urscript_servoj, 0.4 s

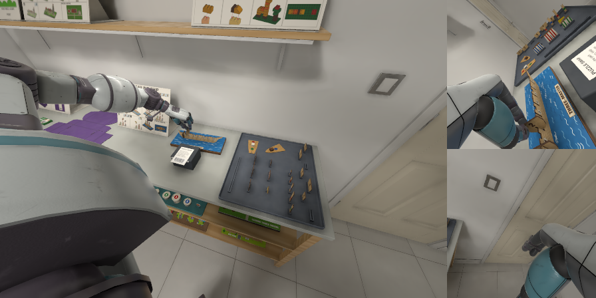R joints 109 56 -51 119 -108 102 -127, 648 -246 496, 0 0 -100, 100 0 0, 119, tips 21 -14 152, 30 130 154, 6 130 155. L joints 82 99 -88 84 159 -40 -110, 522 758 101, 32 7 -94, -67 72 -18, 0, tips 22 -48 153, 25 -66 155, 9 -55 82. Torso joints 474. Base. Head 48 44. Camera 174 60 640, 49 53 -69, 74 -68 0
servoj([1.8983, 0.9794, -0.8860, 2.0741, -1.8879, 1.7868, -2.2175]) # right
rq_move(0) # right
set_thumb([0.021, -0.014, 0.152]) # right
set_index([0.030, 0.130, 0.154]) # right
set_middle([0.006, 0.130, 0.155]) # right
servoj([1.4255, 1.7357, -1.5346, 1.4679, 2.7767, -0.7035, -1.9172]) # left
rq_move(255) # left
set_thumb([0.022, -0.048, 0.153]) # left
set_index([0.025, -0.066, 0.155]) # left
set_middle([0.009, -0.055, 0.082]) # left
set_torso([0.474])
set_base([0.000, 0.000, 0.0000])
set_head([0.8294, 0.7673])

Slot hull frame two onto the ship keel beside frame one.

servoj([1.4253, 1.7237, -1.5551, 1.4567, 2.8013, -0.6951, -1.9469]) # left
set_thumb([0.022, -0.052, 0.152]) # left
set_index([0.026, -0.060, 0.154]) # left
set_middle([0.009, -0.055, 0.081]) # left
set_base([0.000, 0.000, 0.0003])
